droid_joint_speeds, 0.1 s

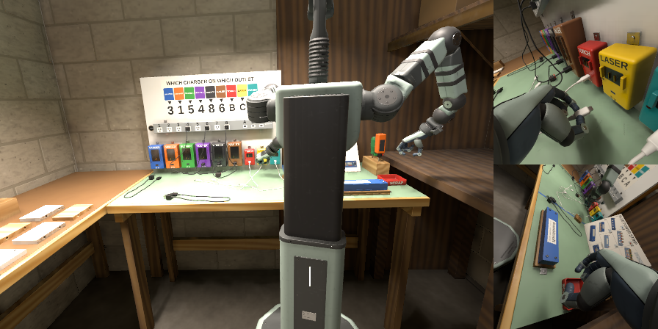R joints 153 35 -46 117 -37 -34 -104, 333 -380 173, 0 0 -100, 42 91 0, 14, tips 14 21 90, 14 58 91, 5 37 62, -9 33 55. L joints 107 5 17 98 60 11 109, 513 325 64, 48 9 -87, 20 -98 0, 4, tips 14 -27 91, 16 -48 92, 6 -39 52, -8 -37 46. Torso joints 829. Base. Camera -885 -40 447, 92 31 -25, 30 -95 -5

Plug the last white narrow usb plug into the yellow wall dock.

[0.01, 0.00, -0.01, 0.00, 0.00, -0.01, -0.01, 0.82, 0.000, 0.000, 0.000, 0.000, 0.000, 0.000, 0.000, 0.000, 0.000, 0.000, 0.000, 0.000, -0.18, -0.06, -0.05, -0.63, -0.04, -0.32, -0.25, 1.00, 0.003, -0.008, -0.010, 0.000, 0.010, -0.010, 0.000, 0.010, 0.011, 0.000, 0.010, 0.011, -0.001, 0.000, 0.000, 0.00]
